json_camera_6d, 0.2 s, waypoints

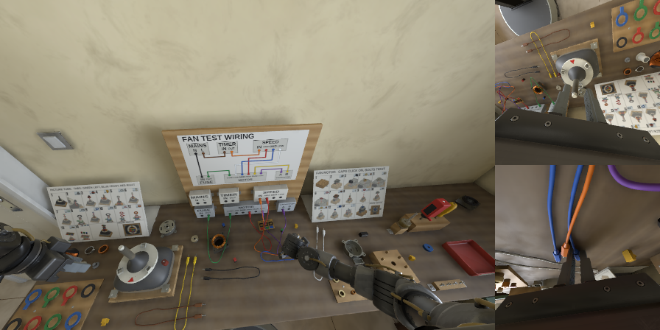R 283 406 818, 49 40 77, -53 -56 63, 11. L -469 277 459, 9 61 79, -91 -27 31, 28. Base. Camera 865, 0 -75 -67
{"right": {"position": [0.283, 0.406, 0.818], "rotation": [-0.688, 0.723, 0.065, -0.534, -0.564, 0.630], "gripper": 0.011}, "left": {"position": [-0.469, 0.277, 0.459], "rotation": [-0.398, 0.746, -0.534, -0.913, -0.268, 0.307], "gripper": 0.028}, "base": [0.000, 0.000, 0.000]}

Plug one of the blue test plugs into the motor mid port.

{"right": {"position": [0.281, 0.390, 0.811], "rotation": [-0.663, 0.748, 0.028, -0.570, -0.528, 0.630], "gripper": 0.000}, "left": {"position": [-0.469, 0.277, 0.459], "rotation": [-0.398, 0.746, -0.534, -0.913, -0.268, 0.307], "gripper": 0.028}, "base": [0.000, 0.000, 0.000]}
